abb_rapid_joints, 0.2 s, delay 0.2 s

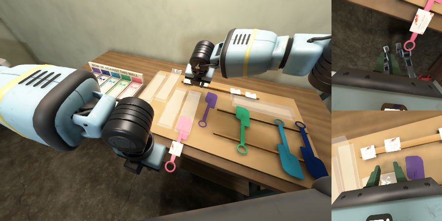R joints 136 28 -115 80 -104 69 -95, 691 -237 65, 42 -23 -88, -48 -88 0, 37. L joints 136 18 -102 126 95 -76 78, 341 31 60, 0 0 -100, -47 -88 0, 14. Torso joints 320. Base. Head -8 49. Camera 218 -11 437, 65 -9 -75, -14 -99 0
T_ROB_R: MoveAbsJ [135.6,28.3,-115.3,79.5,-104.3,68.6,-94.8], vmax, fine, tool0;
T_ROB_R: g_MoveTo 36.6;
T_ROB_L: MoveAbsJ [135.8,17.9,-102.5,126.1,95.4,-75.9,78.3], vmax, fine, tool0;
T_ROB_L: g_MoveTo 14.4;
Set_torso [319.7];
Set_base [0.0,0.0,0.0];
Set_head [-8.1,48.9];

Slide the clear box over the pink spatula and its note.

T_ROB_R: MoveAbsJ [135.4,28.1,-115.3,79.4,-104.3,68.5,-94.7], vmax, fine, tool0;
T_ROB_L: MoveAbsJ [135.6,17.9,-102.6,126.0,95.2,-75.8,78.2], vmax, fine, tool0;
Set_base [0.2,0.1,0.0];
